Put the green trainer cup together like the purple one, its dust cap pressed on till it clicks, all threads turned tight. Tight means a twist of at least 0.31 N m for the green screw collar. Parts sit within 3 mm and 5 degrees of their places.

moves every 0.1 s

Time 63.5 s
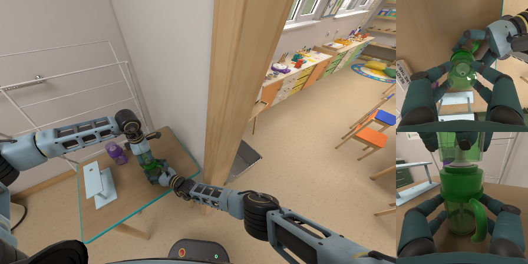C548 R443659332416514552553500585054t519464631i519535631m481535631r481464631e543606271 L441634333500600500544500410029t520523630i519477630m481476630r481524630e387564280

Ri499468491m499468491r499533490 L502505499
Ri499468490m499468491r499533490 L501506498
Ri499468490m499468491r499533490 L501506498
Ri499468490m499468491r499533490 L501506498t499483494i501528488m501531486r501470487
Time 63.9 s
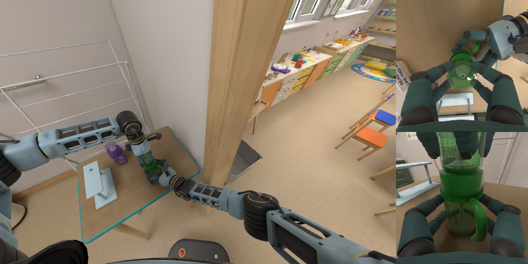C548 R443659332416514552553500585054t519464631i519535631m481535631r481464631e543606271 L441636333500600500544500410030t520523630i519477630m481476630r481524630e388565281

Ri499468491m499468491r499533490 L500508499t499481493i501532485m501534484r501467484
Ri499468491m499468491r499533490 L500506499t499485495i501526489m501529488r501472488
Ri499468490m499468491r499533490 L500508499t498482494i501530487m501532486r501468486
Ri499468490m499468491r499533490 L500510499t498479492i501533484m501536482r501465483
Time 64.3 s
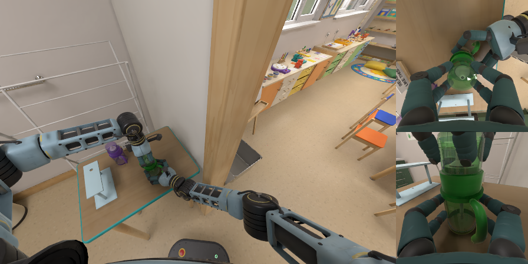C548 R443659332416514552553500585054t518464631i519535631m481535631r481464631e542606271 L441637333500600500544500410029t520523630i519477630m481476630r481524630e388565281

Ri499468490m499468491r499533490 L500511499t498477490i501537481m501539479r501461479
Ri499468490m499468491r499533490 L500511499t499476490i500537480m500538480r500462480
Ri499468490m499468491r499533490
R501500500i499468490m499468491r499533490 L500500500t499477490
Ri499468490m499468491r499533490
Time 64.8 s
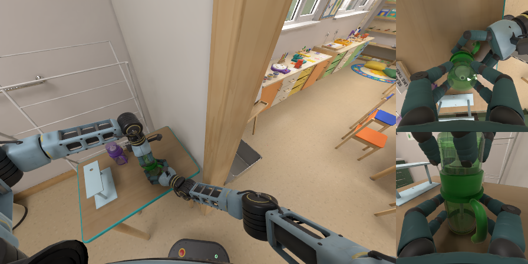C547 R442659333416514552553500585054t518465631i519535631m481535631r481465631e542606272 L441638333500600501544501410028t520522629i519477630m481476630r481524630e388566282

Ri499468490m499468491r499533490
Ri499468490m499468491r499533490
Ri499468490m499468491r499533490
Ri499468490m499468491r499533490
Ri499468490m499468491r499533490 L500500499
Ri499468490m499468491r499533490 L500498499
Ri499468490m499468491r499533490
Ri499468490m499468491r499533490
Ri499468490m499468491r499533490 L501498499t498482493i500530486m500531486r500469486
